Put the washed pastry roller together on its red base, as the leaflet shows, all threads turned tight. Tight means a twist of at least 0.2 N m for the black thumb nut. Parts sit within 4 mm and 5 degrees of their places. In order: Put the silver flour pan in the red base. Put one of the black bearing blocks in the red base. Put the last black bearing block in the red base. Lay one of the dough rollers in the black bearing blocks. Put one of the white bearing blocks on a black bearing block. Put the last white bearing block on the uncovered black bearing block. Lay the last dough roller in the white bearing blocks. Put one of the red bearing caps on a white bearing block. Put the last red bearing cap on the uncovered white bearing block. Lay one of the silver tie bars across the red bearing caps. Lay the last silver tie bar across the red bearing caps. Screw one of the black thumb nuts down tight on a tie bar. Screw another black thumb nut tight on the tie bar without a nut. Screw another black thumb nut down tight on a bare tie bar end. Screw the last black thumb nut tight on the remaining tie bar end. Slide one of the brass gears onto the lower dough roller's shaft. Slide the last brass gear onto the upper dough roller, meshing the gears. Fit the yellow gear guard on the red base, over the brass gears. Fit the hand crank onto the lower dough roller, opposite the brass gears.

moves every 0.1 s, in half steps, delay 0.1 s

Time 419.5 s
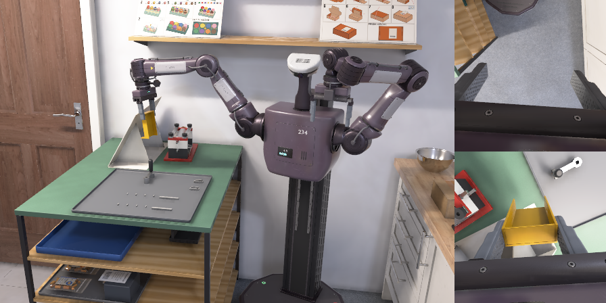C520 R410633740512599495448502415061e477571718 L587604621500600500588500453110e659566643

R548494598506536500500
R546494599506536500500
R546494599506536500500e513502532
R546496599506536500500e517500532
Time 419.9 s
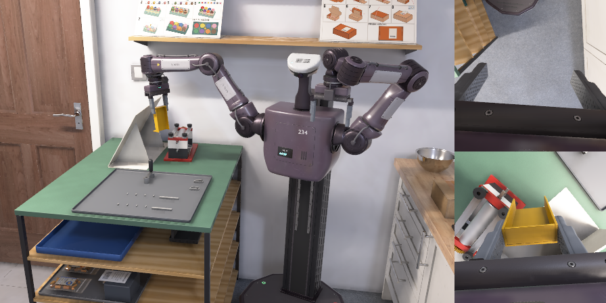C520 R420632762511599495426505433061e480570726 L587604621500600500588500453110e659566643

R544498599506536500500e515502531
R541500598505536503500e509508533
R540500599505536503500e501516535
R540502600505536503500e493522536
